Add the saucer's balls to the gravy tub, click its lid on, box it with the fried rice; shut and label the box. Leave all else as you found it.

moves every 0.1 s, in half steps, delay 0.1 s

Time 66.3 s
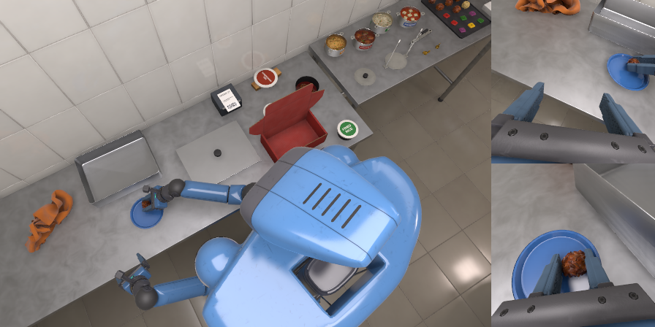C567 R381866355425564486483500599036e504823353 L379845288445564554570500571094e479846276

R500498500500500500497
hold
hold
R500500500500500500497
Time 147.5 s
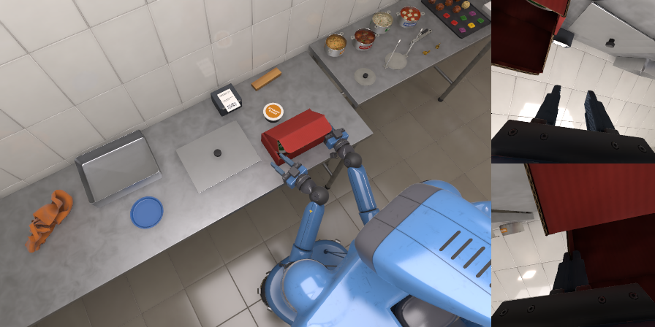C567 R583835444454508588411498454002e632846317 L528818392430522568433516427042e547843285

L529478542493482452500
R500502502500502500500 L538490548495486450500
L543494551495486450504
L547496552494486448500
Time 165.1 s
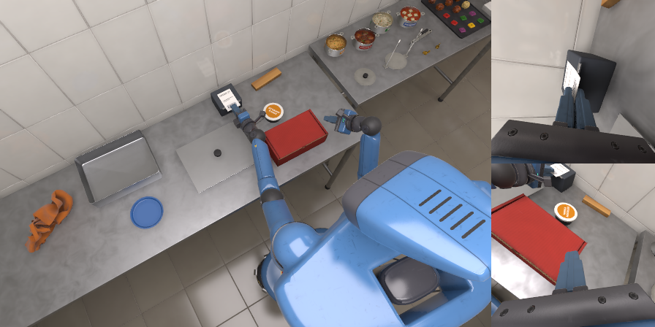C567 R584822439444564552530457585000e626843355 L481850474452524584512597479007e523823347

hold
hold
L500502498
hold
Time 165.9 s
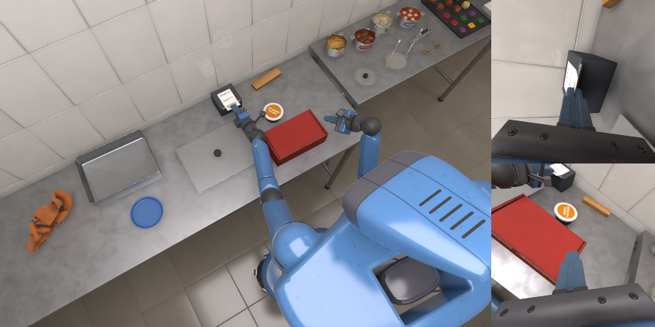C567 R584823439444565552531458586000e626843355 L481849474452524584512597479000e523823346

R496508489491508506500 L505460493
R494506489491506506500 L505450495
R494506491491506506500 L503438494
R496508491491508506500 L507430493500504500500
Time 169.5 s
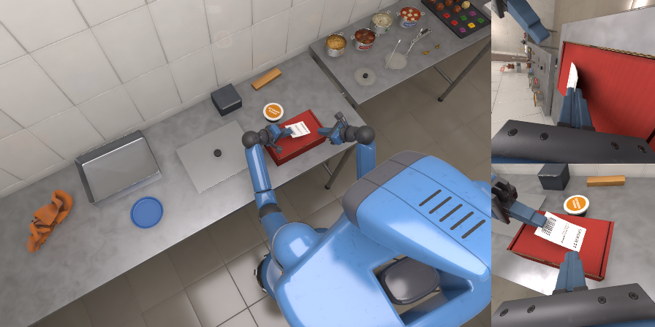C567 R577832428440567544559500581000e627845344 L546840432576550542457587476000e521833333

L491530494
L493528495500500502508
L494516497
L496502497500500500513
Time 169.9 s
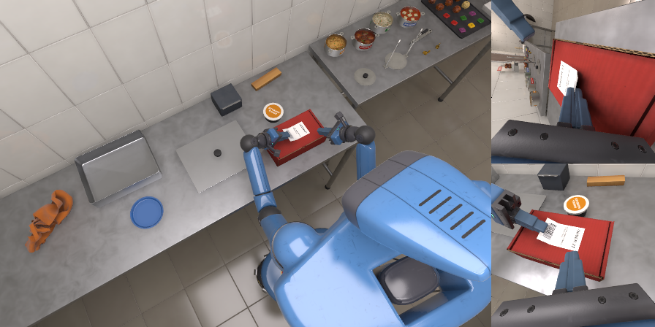C567 R577832428440567544559500581000e627845344 L544846431576550542456586476007e520834331

hold
L498496500
L491496496
L481498490
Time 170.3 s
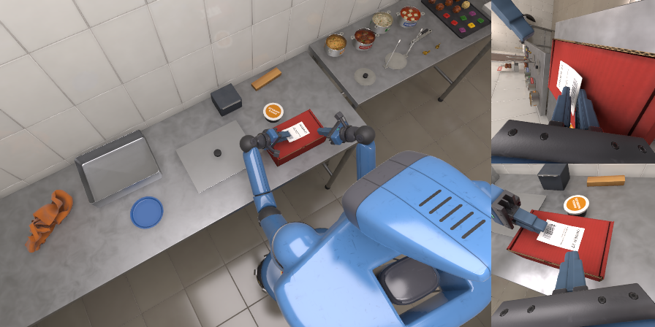C567 R577832428440567544559500581000e627845344 L543845430576550542456587476013e520834331

L478498486
L480496488500502500497
L481490490
L483482491500500500495
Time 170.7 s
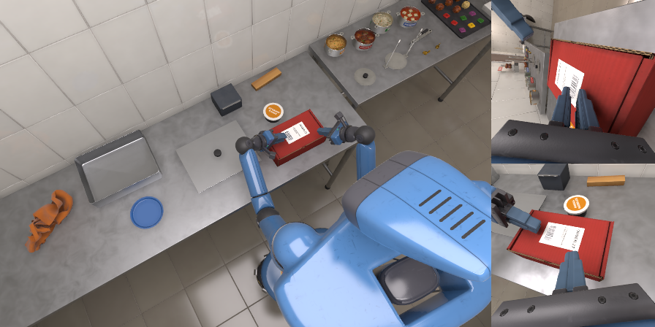C567 R577832428440567544559500581000e627845344 L539844428576550541456587476010e518834330

L491472494
L498466498
L502476500
hold
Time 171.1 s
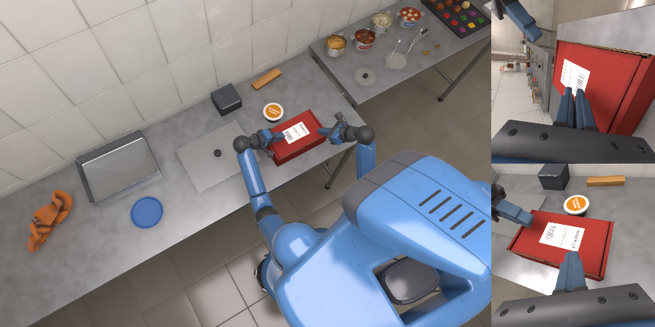C567 R577832428440567544559500581000e627845344 L538838427576550542456587476007e518833331

hold
hold
R468520527 L520508512497500504503
R437540553 L542514524494500509503
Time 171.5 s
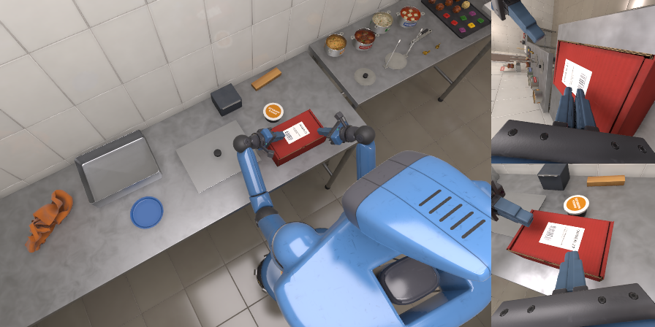C567 R575833430440567544559500581000e627845346 L539839428575551541455586475007e518833332

R429544560 L553516533494500511503
R438542555 L551518532494500511490
R456532538 L547516529496500511500
R476524520 L543516522496498509500
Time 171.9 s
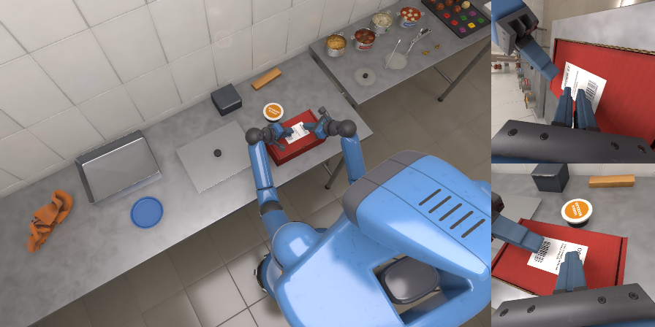C567 R562843442440567543559500581000e622844352 L550843435571559538448580471010e523830337

R491520506 L530516514
R498518500 L513518505500500502500
R500520500 L504518503
R500520500 L500518500
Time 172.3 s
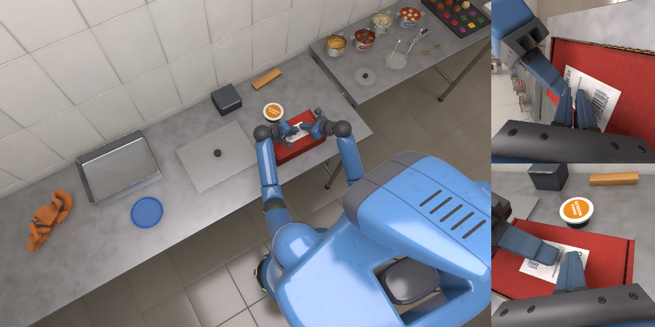C567 R560846443440566544559500581000e623844351 L554846437569561539446579471009e525830338

L491518494
R502518502 L481516490
R501518504496500497500 L476510489
L468510486
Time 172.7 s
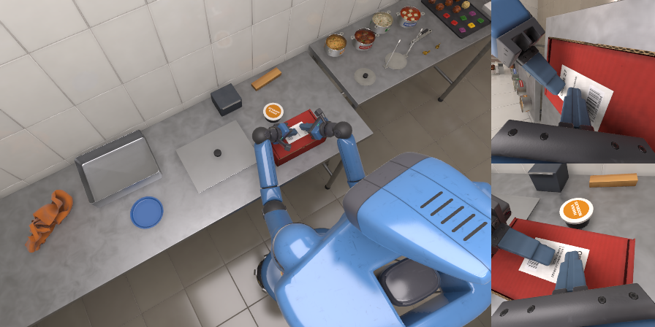C567 R561846443439565545559500581000e623844351 L553847436570560539446580472000e524831337

L464510485
L464510485
R496518501 L466510485
L470510486
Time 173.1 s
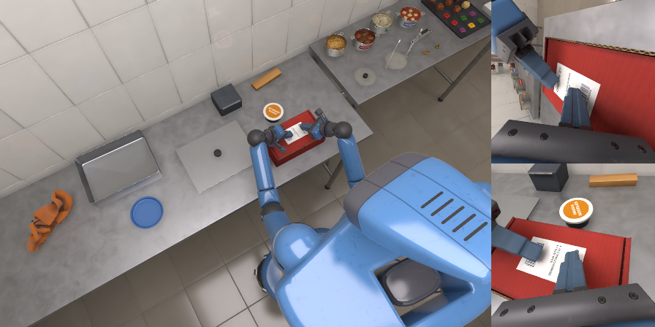C567 R560846442439566545559500581000e623844351 L547847432570560539447580472000e522832335

L477510492
hold
hold
hold
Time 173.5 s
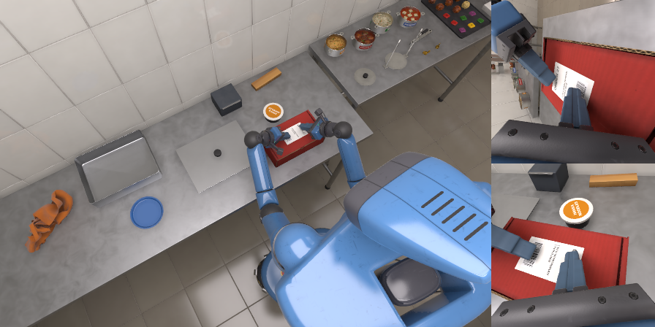C567 R561846443439565545559500581000e623844351 L545847432570560539447580472000e522832334

R498496502 L490490498
R501474496496500497530 L491468496496500501527
R512446482 L493444484498500502500
R530434461500500500540 L493434464500500502540
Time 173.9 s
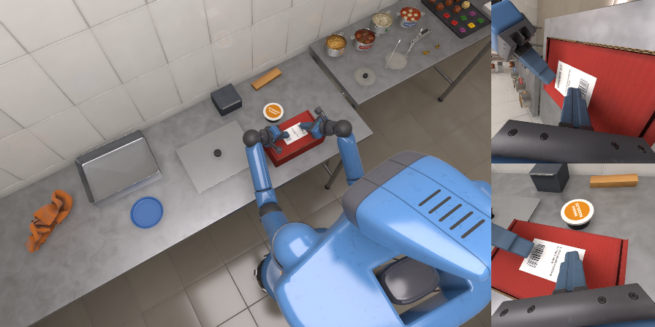C567 R561841441440567544559500581000e622844352 L543841430569561538446579470007e521832334

R545428444500500500540 L492428444500500500540
R549430436500500500540 L490428435500500500540
R541442445500500500540 L490442445500500500540
R530458459498500500540 L491458462498500500540
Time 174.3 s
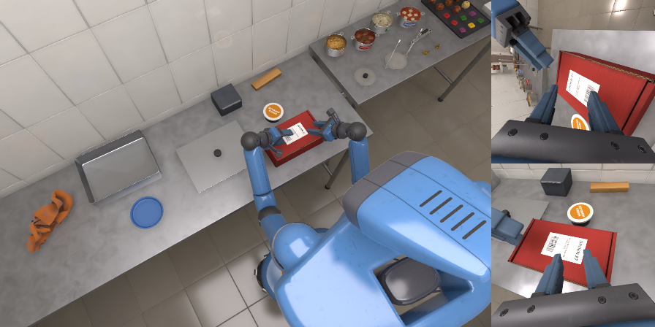C567 R571826429440566544559500581049e624844350 L541826418568562539446579470065e520833331

R516480479498500498540 L496478481498502500529
R505494495500500498530
hold
R500500500
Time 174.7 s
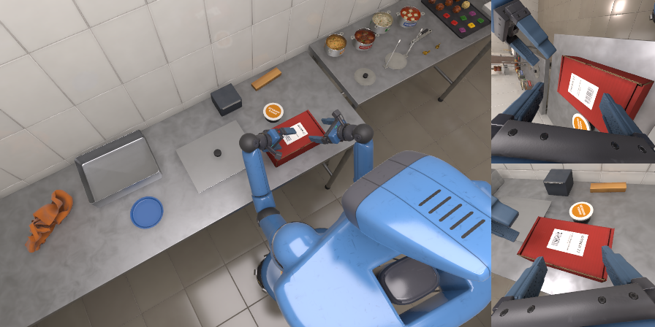C567 R573823426440567544559500581093e624844350 L541824416569562538446578470094e519833331

hold
hold
hold
hold
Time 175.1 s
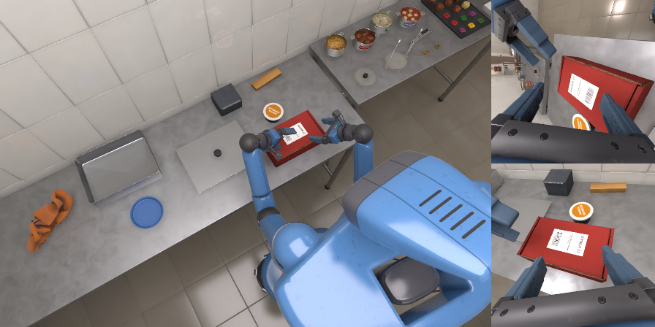C567 R573823426440567544559500581093e624844350 L541823415569562538446579470094e519833331

hold
hold
hold
hold
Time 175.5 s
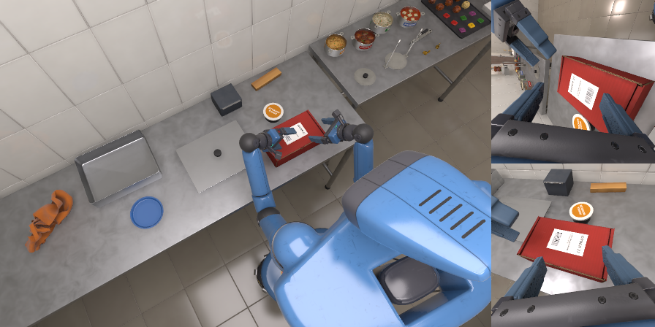C567 R573824426440567544559500581093e624844350 L541824415569562538446579470094e519833331

hold
hold
hold
hold
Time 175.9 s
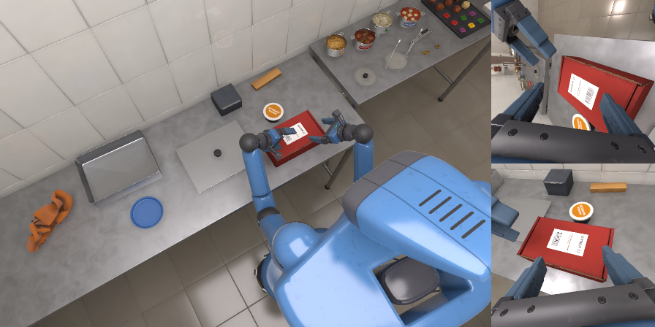C567 R573824426440567544559500581093e625844350 L541824415569562538446579470094e519833331

hold
hold
hold
hold
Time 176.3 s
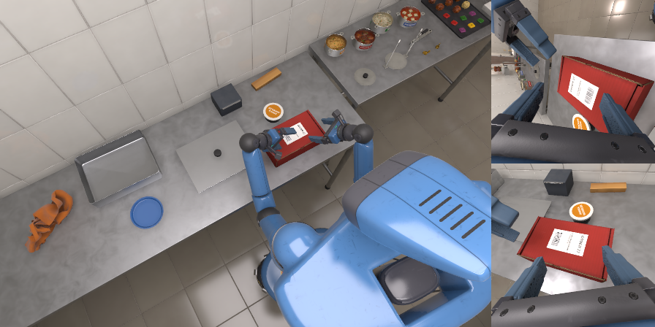C567 R573824426440567544559500581093e625844350 L541824415569562538446579470094e519833331

hold
hold
hold
hold
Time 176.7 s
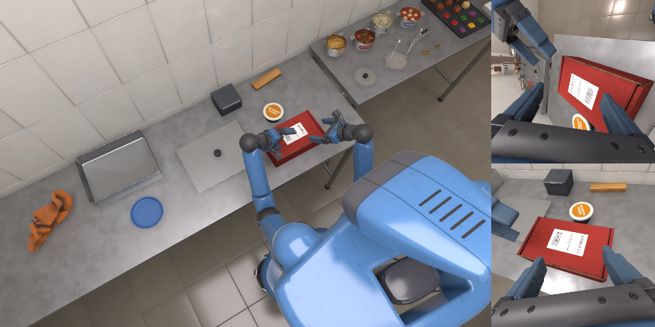C567 R573824426440567544559500581093e625844350 L541824415569562538446579470094e519833331

done
